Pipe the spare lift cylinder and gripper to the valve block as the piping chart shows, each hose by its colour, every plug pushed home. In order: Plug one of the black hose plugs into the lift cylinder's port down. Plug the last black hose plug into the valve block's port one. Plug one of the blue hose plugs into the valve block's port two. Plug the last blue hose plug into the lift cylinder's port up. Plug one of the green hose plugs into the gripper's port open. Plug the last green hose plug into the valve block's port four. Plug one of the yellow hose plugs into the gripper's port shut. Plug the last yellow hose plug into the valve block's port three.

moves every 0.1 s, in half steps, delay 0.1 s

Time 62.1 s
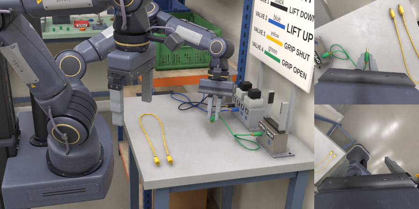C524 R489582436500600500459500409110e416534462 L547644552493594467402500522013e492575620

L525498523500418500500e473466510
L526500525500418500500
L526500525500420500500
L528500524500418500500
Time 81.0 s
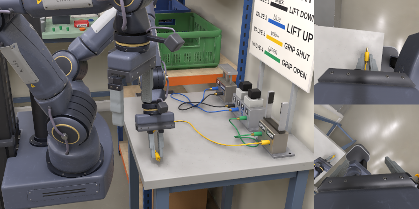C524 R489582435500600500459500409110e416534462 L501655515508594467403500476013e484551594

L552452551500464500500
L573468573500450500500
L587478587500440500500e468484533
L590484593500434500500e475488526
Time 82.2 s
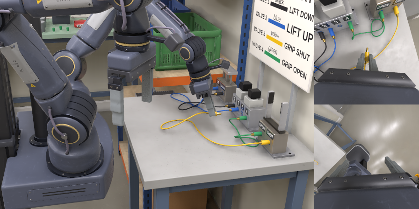C524 R489582436500600500459500409110e416534462 L550644564533594495486499401013e475546605

L566520566500456498500
L548526544500472498500
L534530526502486498500e530532498
L519526509e522526499
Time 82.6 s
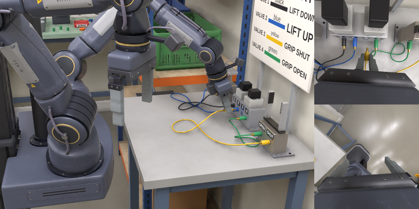C524 R489582436500600500459500409110e416534462 L564648579533594506520499402013e483552602

L511518505500498500500e514516500
L504508501
hold
hold
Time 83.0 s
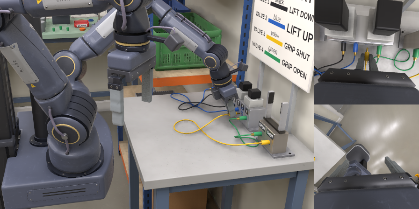C524 R489582436500600500459500409110e416534462 L567653580533594508523500403013e487556602

hold
hold
L500498500
L504498501500502500500
L506500501
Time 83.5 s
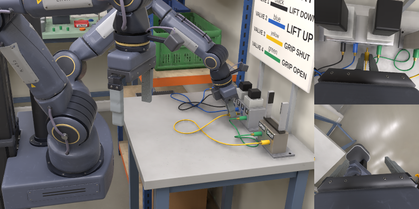C524 R488582436500600500459500409110e416534462 L568653580533594508523500403013e487556602

L510500503
L513498504
L515498506
L517498504
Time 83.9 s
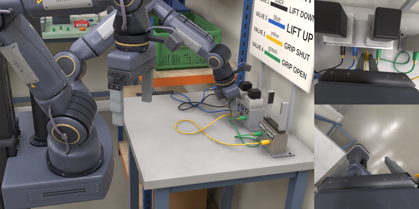C524 R488582436500600500459500409110e416534462 L570653581533594508522500402013e488558602

L521500503500500498500
L519500503
L519500505
hold
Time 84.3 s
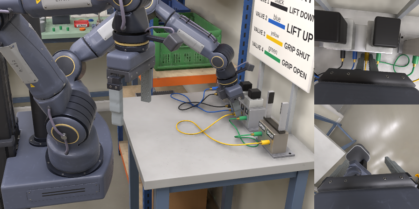C524 R488582436500600500459500409110e416534462 L573653581532594508522500403013e490560602

hold
hold
L502500500
L496500499
L494500499
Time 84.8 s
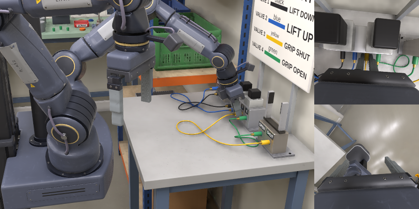C524 R488582436500600500459500409110e416534462 L573653581533594508522500403013e490560602

hold
hold
L494500499500500500515
L494500499500500500513
hold
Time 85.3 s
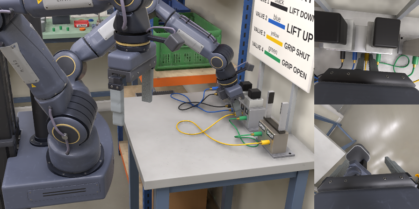C524 R489582436500600500459500409110e416534462 L573653581534594508522500402013e489559602

hold
hold
hold
hold
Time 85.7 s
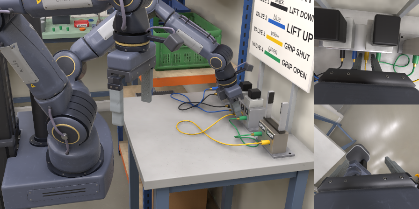C524 R488582436500600500459500409110e416534462 L572653581534594508522500402026e489559601

L498498500
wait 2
L496488501
L490478499500500500503
L477460497
L461448497498500502514
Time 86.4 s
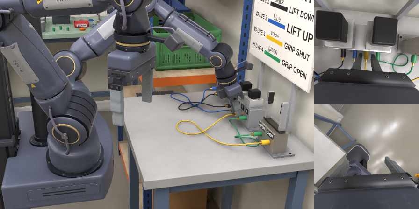C524 R489582436500600500459500409110e416534462 L572651581534594508522500402026e488558602

L441440496
L421438497499500504512
L404434495499500506500
L400438496499500506513
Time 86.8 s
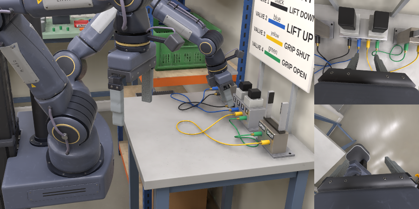C524 R489582436500600500459500409110e416534462 L560639580532594507522499402052e477547604

L396440494499500506500
L398440494499500506511
L400440494499500506500
L408446494499500506504
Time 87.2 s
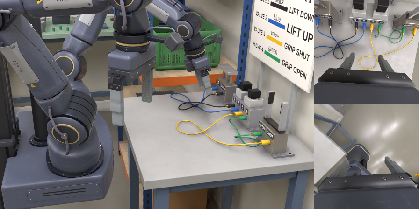C524 R489582436500600500459500409110e416534462 L539626579529596506522500402077e459536607

L431460497
L453474498501500504500
L478488499
hold
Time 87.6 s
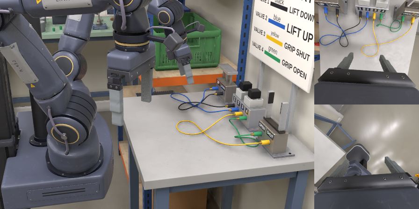C524 R488582436500600500459500409110e416534462 L525618578526596506522500402081e445532609

hold
hold
hold
hold
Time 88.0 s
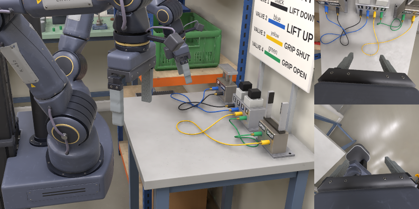C524 R488582436500600500459500409110e416534462 L524617578526596506522500402081e445532609

hold
hold
hold
hold
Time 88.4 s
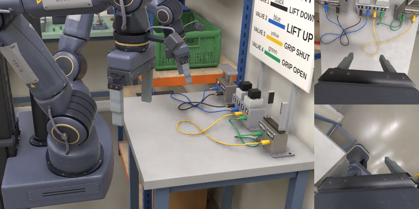C524 R488582436500600500459500409110e416534462 L524617578526596506522500402081e445532609

hold
hold
hold
hold
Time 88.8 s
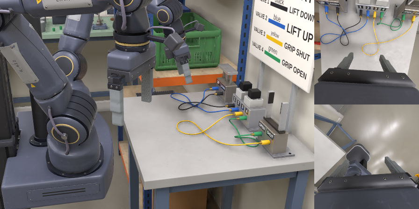C524 R488582436500600500459500409110e416534462 L524617578526596506522500402081e445532609

done
